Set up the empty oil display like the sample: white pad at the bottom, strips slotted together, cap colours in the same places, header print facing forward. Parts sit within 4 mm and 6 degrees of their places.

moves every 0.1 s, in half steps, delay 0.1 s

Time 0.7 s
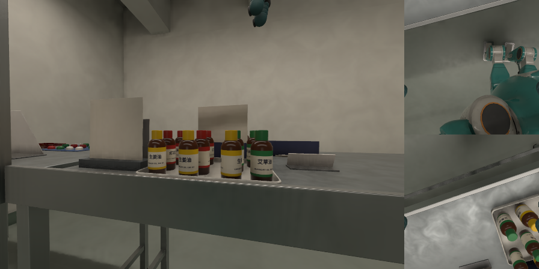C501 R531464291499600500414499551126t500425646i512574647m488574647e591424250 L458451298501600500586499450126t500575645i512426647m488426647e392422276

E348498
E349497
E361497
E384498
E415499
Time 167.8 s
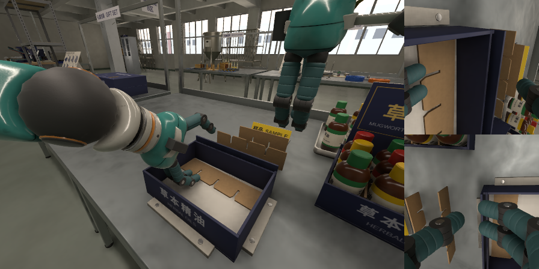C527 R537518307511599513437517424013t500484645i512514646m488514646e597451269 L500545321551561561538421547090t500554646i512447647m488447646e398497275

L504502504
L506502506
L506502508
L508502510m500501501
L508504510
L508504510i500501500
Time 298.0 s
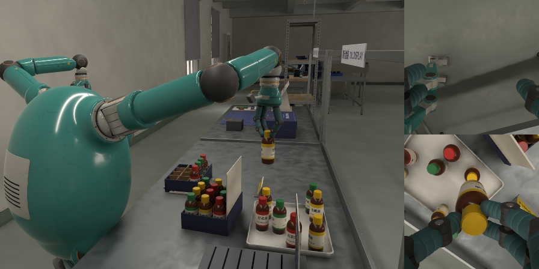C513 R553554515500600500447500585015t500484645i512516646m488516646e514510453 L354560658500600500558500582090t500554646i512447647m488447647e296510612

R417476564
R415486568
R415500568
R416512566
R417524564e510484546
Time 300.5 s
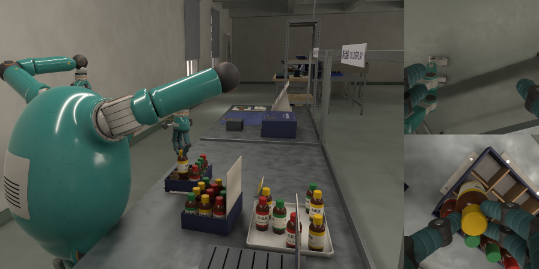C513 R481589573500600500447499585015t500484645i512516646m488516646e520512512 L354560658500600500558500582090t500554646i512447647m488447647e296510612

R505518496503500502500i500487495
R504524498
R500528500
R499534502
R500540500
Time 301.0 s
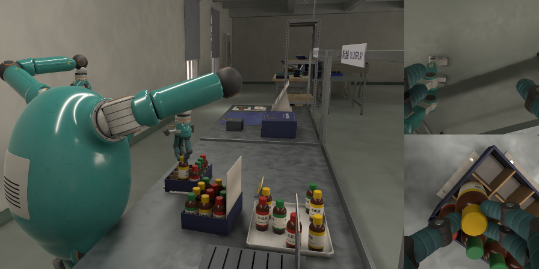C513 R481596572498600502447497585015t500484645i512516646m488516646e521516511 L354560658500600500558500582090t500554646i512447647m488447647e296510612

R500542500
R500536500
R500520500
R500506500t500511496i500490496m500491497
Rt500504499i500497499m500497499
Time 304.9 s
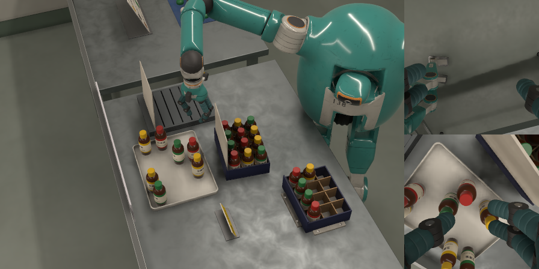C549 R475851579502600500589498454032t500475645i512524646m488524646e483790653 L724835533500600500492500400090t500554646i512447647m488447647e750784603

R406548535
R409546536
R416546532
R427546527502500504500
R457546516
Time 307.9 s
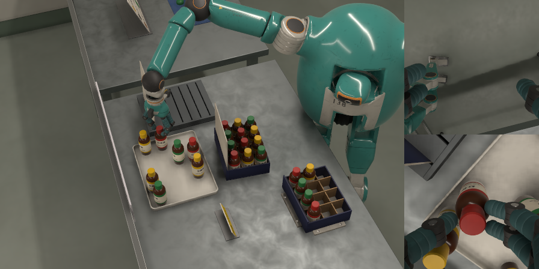C549 R443879589500600501589501454025t500478645i512520646m488520646e481791645 L724835533500600500492500400090t500554646i512447647m488447647e750784603

Rt500503500i500496500m500495500
Rt500503500i500496500m500495500
Rt500499500i500496500m500495500
Rt500500501i500499500m500499500
Rt500507498i500496498m500496498
Rt500514495i500492497m500492496
Rt500518493i500489496m500488495
R500496500t500516493i500489496
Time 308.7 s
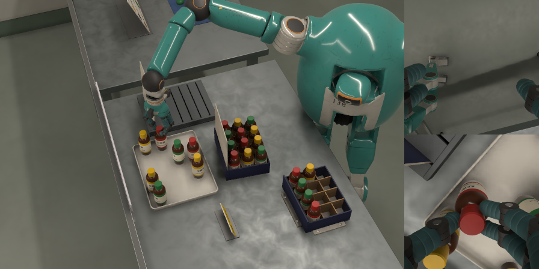C549 R443879589500600501589501454016t500482645i512516646m488515646e481791645 L724835533500600500492500400090t500554646i512447647m488447647e750784603

R500476500i500488495m500487495
R500452500i500487495
R500434500
R499422498
R503408497e505502520
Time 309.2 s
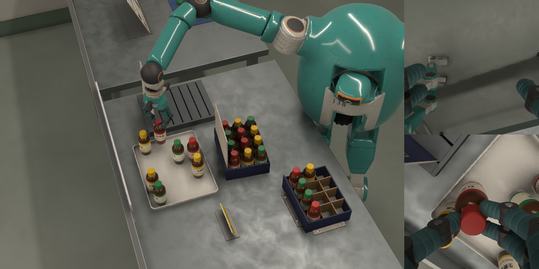C549 R443868589500600500589500454015t500483645i512515646m488515646e482790648 L724835533500600500492500400090t500554646i512447647m488447647e750784603

R508398494
R529402487
R553414477500500500500
R574432466
R586448462
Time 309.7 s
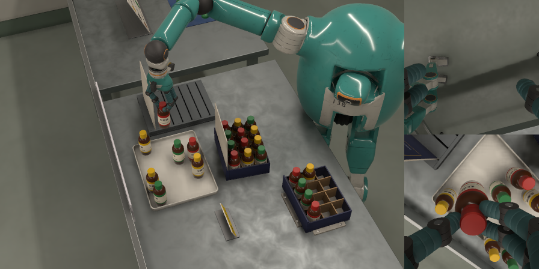C549 R451844585499600500589500454015t500483645i512515646m488515646e483790652 L724835533500600500492500400090t500554646i512447647m488447647e750784603

R593456459
R593456459
R593456459499500498500
R593456459
R593456459
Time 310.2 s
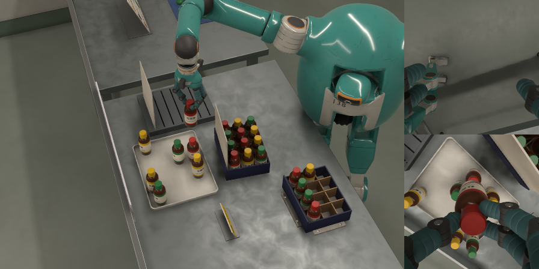C549 R476831575499600500589501454015t500483645i512515646m488515646e483788648 L724835533500600500492500400090t500554646i512447647m488447647e750784603

R593458459
R595470458
R599484456
R601496456e507480439
R601506456e508478437
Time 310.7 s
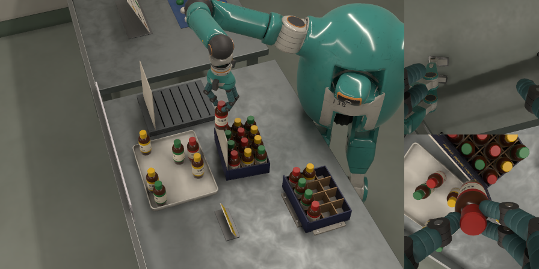C549 R501824563500600501589501455015t500483645i512515646m488515646e482785634 L724835533500600500492500400090t500554646i512447647m488447647e750784603

R598518459
R598532459499500498500
R597534457
R595532458
R596532460
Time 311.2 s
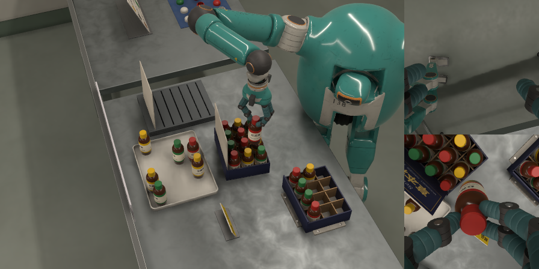C549 R528830551500600500589500455015t500483645i512515646m488515646e485781614 L724835533500600500492500400090t500554646i512447647m488447647e750784603

R598534459e538488416
R596534460e545492415
R595532458e549498416
R596534460e555504415
R596536460e561508417
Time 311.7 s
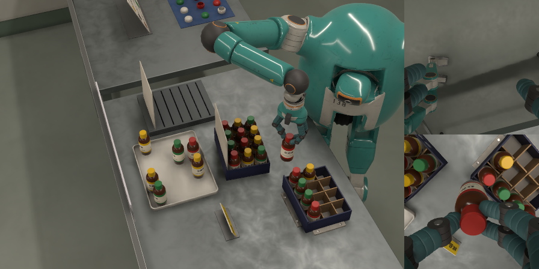C549 R553839540500600501589501454015t500483645i512515646m488515646e496779591 L724835533500600500492500400090t500554646i512447647m488447647e750784603

R593538459e564510424
R586546462e564514433
R559564475e544526449
R532580488e522536466
R512574497
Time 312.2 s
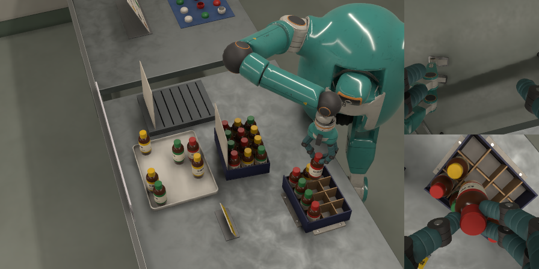C549 R574853531499600501589501454015t500483645i512515646m488515646e512783571 L724835533500600500492500400090t500554646i512447647m488447647e750784603

R503552501
R501528502
R500510500
hold
hold
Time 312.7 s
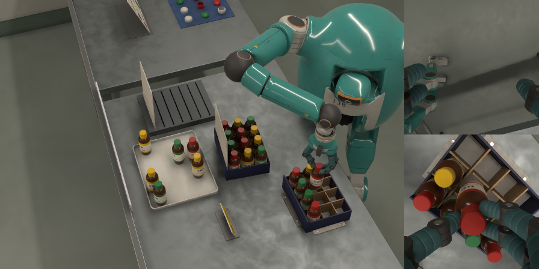C549 R575863531500600500589500454015t500483645i512515646m488515646e513789568 L724835533500600500492500400090t500554646i512447647m488447647e750784603

hold
hold
R498508501501500497500
R496516500500500496500
R496524500500500496500
R497526499
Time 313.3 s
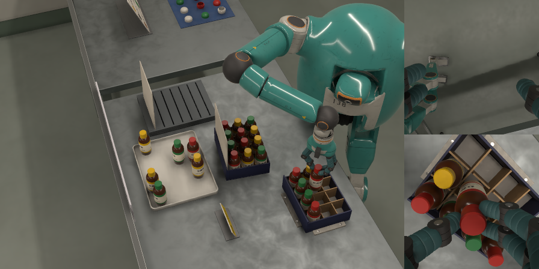C549 R574865530502600500589499454015t500483645i512515646m488515646e512790568 L724835533500600500492500400090t500554646i512447647m488447647e750784603

R500536500
R502544499
R501548502
R500544500e506518493
R500526500e505508496
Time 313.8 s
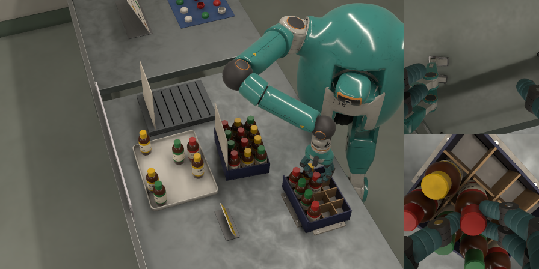C549 R574876530502600501589498454015t500483645i512515646m488515646e512796567 L724835533500600500492500400090t500554646i512447647m488447647e750784603

R500508500t500512496i500490497m500490497e502500499
Rt500504499i500497499m500497499
Rt500499500i500501500m500501500
Rt500498500i500502500m500502500
Rt500497500i500503500m500503500
Rt500496500i500504500m500504500
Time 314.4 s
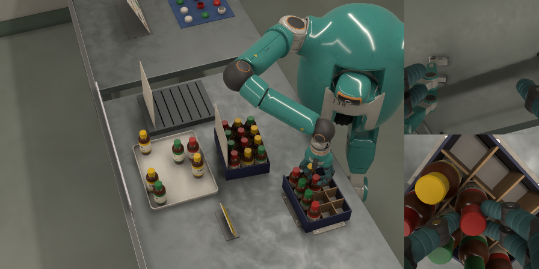C549 R574878530502600500589498454019t500481645i512517646m488517646e512797566 L724835533500600500492500400090t500554646i512447647m488447647e750784603

Rt500494500i500507500m500508500
Rm500506500
hold
hold
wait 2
R500480500
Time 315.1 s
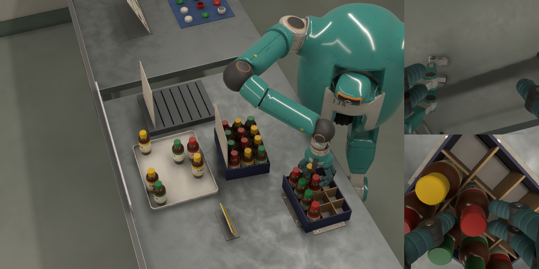C549 R574879530502600501589498454033t500474645i512525646m488524647e512797566 L724835533500600500492500400090t500554646i512447647m488447647e750784603

R500458500
R495444503
R482442508
R452452520
R424462531
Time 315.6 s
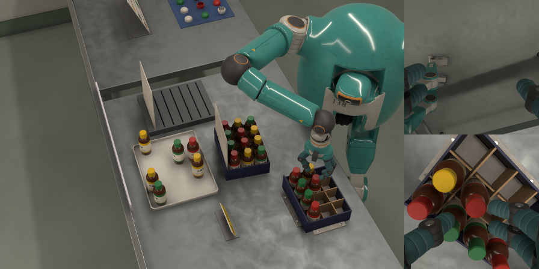C549 R573868531502600500589498454033t500474645i512525646m488524647e510792569 L724835533500600500492500400090t500554646i512447647m488447647e750784603

R408466538e435476574
R406466539501500502500
R408466538
R409466538
R408468538
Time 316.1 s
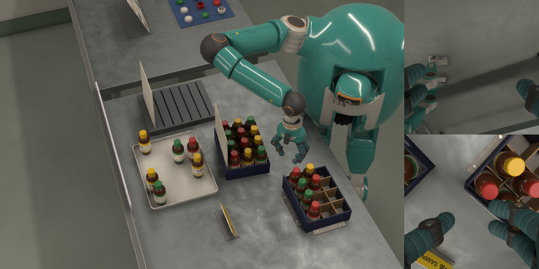C549 R550858541502600500589498454033t500474645i512525646m488524647e494787589 L724835533500600500492500400090t500554646i512447647m488447647e750784603

R407468537501500502500
R408468538
R408466538
R408466538501500502500
R407468537
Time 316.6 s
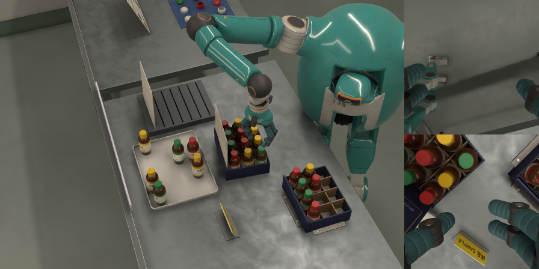C549 R525849552502600500589498454033t500474645i512525646m488524647e483786614 L724835533500600500492500400090t500554646i512447647m488447647e750784603

R405478537501500502500
R404488540
R402498541
R404506540
R408524538501500502500
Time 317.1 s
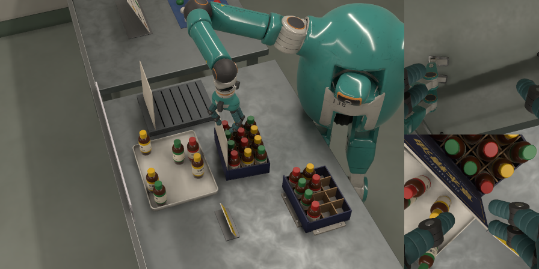C549 R500844563501600500589499454033t500474645i512525646m488524647e481787635 L724835533500600500492500400090t500554646i512447647m488447647e750784603

R415542535
R426564530
R437576527
R449578524
R457572518499500503500
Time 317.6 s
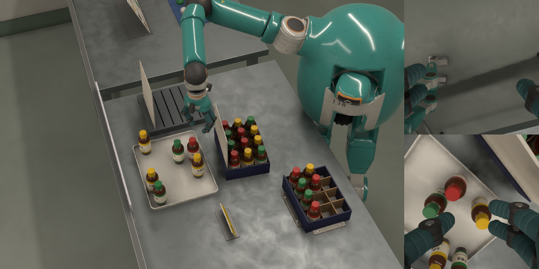C549 R478857572501600500589499454033t500474645i512525646m488524647e482788645 L724835533500600500492500400090t500554646i512447647m488447647e750784603

R476562511
R491548504
R500526500
R500510500
hold
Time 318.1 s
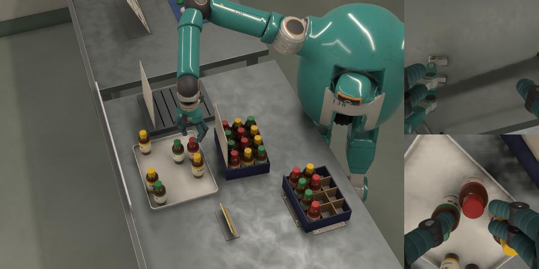C549 R472872574500600500589500454033t500474645i512525646m488524647e482789644 L724835533500600500492500400090t500554646i512447647m488447647e750784603

hold
R500504500
R501512502
R501518502
R501522502
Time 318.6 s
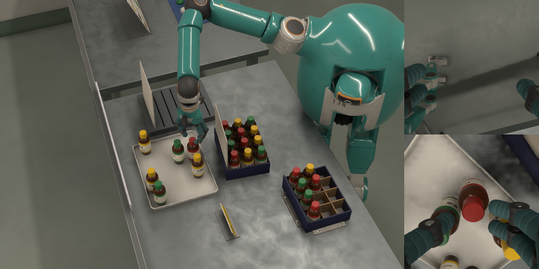C549 R472874575500600500589500454033t500474645i512525646m488524647e481789644 L724835533500600500492500400090t500554646i512447647m488447647e750784603

R501524502
R500524500
R500516500
hold
hold
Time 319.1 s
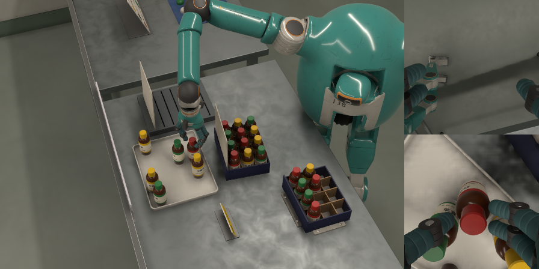C549 R472879575500600500589500454033t500474645i512525646m488524647e481790642 L724835533500600500492500400090t500554646i512447647m488447647e750784603

Rt500503500i500496500m500496500
Rt500504500m500495500
Ri500496500
Rt500504500i500496500m500495500
Rt500504500i500496500m500495500
Ri500496500m500495500
Rt500504500i500496500m500495500
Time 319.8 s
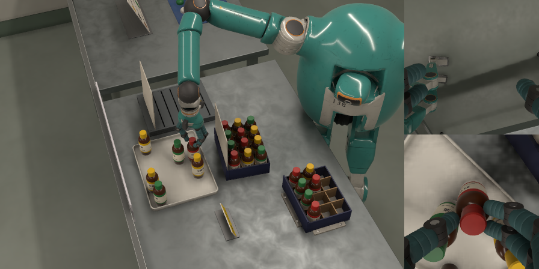C549 R472879575500600500589500454021t500480645i512519646m488518647e481790642 L724835533500600500492500400090t500554646i512447647m488447647e750784603

Rt500499500i500496500m500500499
Ri500495500m500501499
R500500500t500506498i500497499m500494498
Rt500513495i500493497m500489497
Rt500511497i500496498m500492498
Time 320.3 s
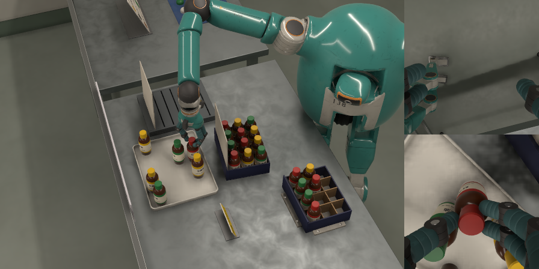C549 R472879575500600500589500454019t500480645i512515647m488516646e481790642 L724835533500600500492500400090t500554646i512447647m488447647e750784603

R500496500t500511496i500494497m500492497
R500476500t500511496i500493497m500491497
R500454500t500511496i500492497m500490497
R500436500t500512496
R499426498t500513495i500492497m500489496
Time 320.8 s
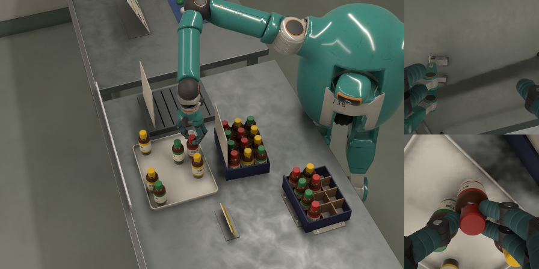C549 R472874575500600500589500454016t500482645i512515646m488515646e481789644 L724835533500600500492500400090t500554646i512447647m488447647e750784603

R501412497t500514494i500490496m500488495
R505400496t500516494i500489496m500486495
R515396491
R528400485
R542408476
